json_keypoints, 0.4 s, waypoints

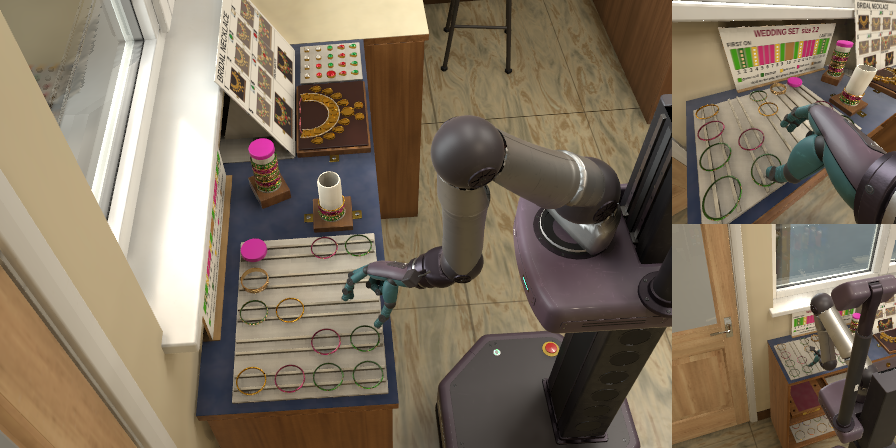R 451 47 79, 47 33 -82, 66 -75 8, 69, tips 15 5 125, 24 89 125, 6 88 125, -9 41 66, -21 39 59. Base. Camera 451 798 1297, 3 -62 -78, -100 3 -6
{"arm": {"points": [394.4, 7.2, 177.8, 421.3, 79.8, 76.0, 479.8, 13.6, 82.9], "thumb": [15.4, 5.0, 124.8], "index": [23.5, 88.9, 125.3], "middle": [6.5, 88.5, 125.2], "ring": [-9.5, 40.7, 65.7], "little": [-20.9, 39.4, 59.3]}, "base": [0.0, 0.0, 0.000]}

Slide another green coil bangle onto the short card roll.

{"arm": {"points": [391.3, 33.3, 144.5, 416.5, 107.3, 43.2, 476.7, 42.1, 49.5], "thumb": [15.5, 4.8, 124.8], "index": [23.5, 89.1, 125.3], "middle": [6.5, 88.6, 125.2], "ring": [-9.5, 40.8, 65.8], "little": [-20.6, 39.4, 59.3]}}
